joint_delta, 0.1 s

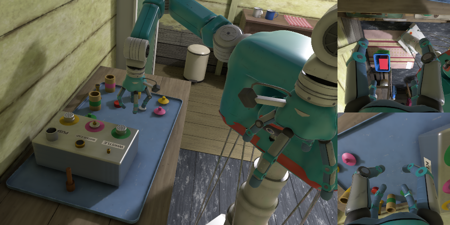R joints 59 104 -73 132 91 -68 68, 304 -423 122, 0 0 -100, 90 -43 0, 54, tips 0 -34 123, 33 0 123, 0 33 123, -33 0 123. L joints 115 58 -76 102 -58 97 -19, 391 153 383, 0 0 -100, 1 -100 0, 126, tips 0 73 123, 73 0 123, 0 -73 123, -73 0 123. Torso joints 444. Base. Camera 761 274 679, -55 -61 -57, -79 60 12

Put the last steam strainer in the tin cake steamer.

R430574457517465597406501t500500500i500500500m500501500r500500500 L500500500501500500500500 B500500500
